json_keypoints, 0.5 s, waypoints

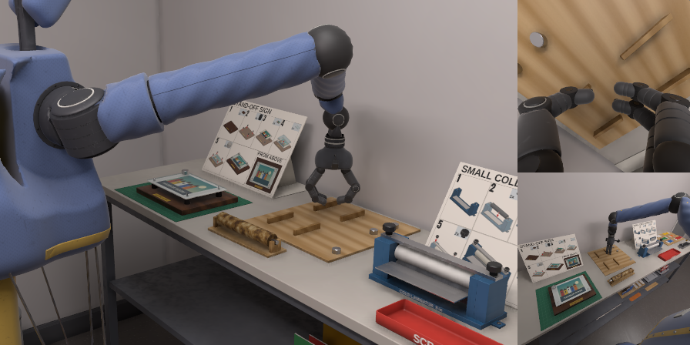R 844 -293 69, 0 1 -100, -66 75 1, 28, tips 0 -26 159, 15 25 161, -15 25 160. Camera -678 -1639 766, 64 71 -29, 74 -67 1
{"arm": {"points": [845.0, -293.7, 188.9, 860.4, -310.8, 68.7, 828.5, -274.7, 69.1], "thumb": [0.0, -26.1, 158.6], "index": [15.2, 24.6, 160.5], "middle": [-15.2, 24.6, 159.9]}}

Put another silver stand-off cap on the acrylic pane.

{"arm": {"points": [874.6, -441.0, 171.9, 893.0, -456.2, 51.9, 855.0, -426.5, 52.0], "thumb": [0.0, -26.6, 158.5], "index": [15.2, 24.7, 160.4], "middle": [-15.2, 24.7, 159.8]}}
